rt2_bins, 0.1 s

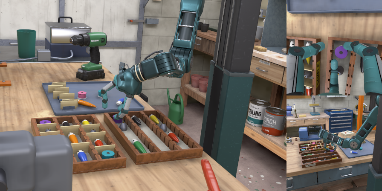R 408 300 55, 33 -27 -91, -90 21 -39, 49, tips 0 -33 153, 29 17 152, -28 16 152. Base. Camera 538 1486 490, -18 -94 -30, -98 16 8

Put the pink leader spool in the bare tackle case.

0 131 121 133 129 128 129 168 128 127 128 129 128 128 127 128 129 128 128 128
